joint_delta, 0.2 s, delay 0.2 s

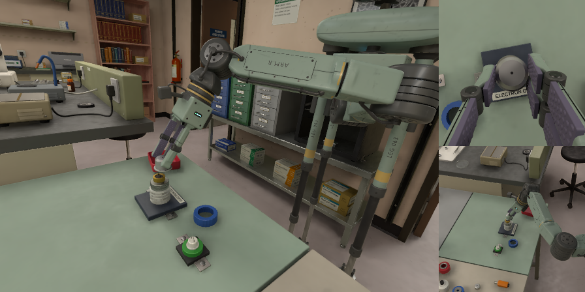R joints -30 103 83 98 99 75 -51, 821 -219 124, 47 -17 -87, -34 -94 0, 33. Torso joints 590. Camera 1071 175 333, -69 -63 -36, -69 72 6

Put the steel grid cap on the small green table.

R422503473664505517414467 T499
